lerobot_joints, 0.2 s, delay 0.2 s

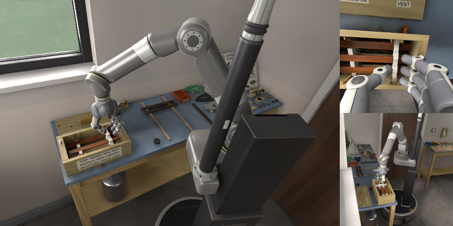R joints -65 33 8 96 -25 62 127, 254 532 136, 3 -4 -100, 39 -92 5, 18, tips 0 -22 176, 30 20 178, 0 20 178, -30 19 178. Torso joints 819. Base. Camera -500 416 866, 75 -17 -63, -13 -99 11
{"j1.pos": -65.0, "j2.pos": 33.0, "j3.pos": 8.0, "j4.pos": 96.1, "j5.pos": -25.2, "j6.pos": 62.3, "j7.pos": 126.9, "grip.pos": 12, "thumb_x.pos": 0.0, "thumb_y.pos": -21.7, "thumb_z.pos": 176.2, "index_x.pos": 30.3, "index_y.pos": 20.0, "index_z.pos": 178.4, "middle_x.pos": 0.0, "middle_y.pos": 19.9, "middle_z.pos": 178.5, "ring_x.pos": -30.3, "ring_y.pos": 19.5, "ring_z.pos": 178.0, "t1.pos": 819.5, "forward.pos": 0.0, "left.pos": 0.0, "turn_left.pos": 0.0}

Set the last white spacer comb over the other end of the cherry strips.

{"j1.pos": -65.1, "j2.pos": 31.9, "j3.pos": 8.0, "j4.pos": 95.2, "j5.pos": -25.6, "j6.pos": 65.0, "j7.pos": 125.7, "grip.pos": 12, "thumb_x.pos": 0.0, "thumb_y.pos": -21.9, "thumb_z.pos": 176.1, "index_x.pos": 30.3, "index_y.pos": 20.6, "index_z.pos": 178.5, "middle_x.pos": 0.0, "middle_y.pos": 19.7, "middle_z.pos": 178.5, "ring_x.pos": -30.3, "ring_y.pos": 20.1, "ring_z.pos": 178.1, "t1.pos": 819.4, "forward.pos": 0.0, "left.pos": 0.0, "turn_left.pos": 0.0}
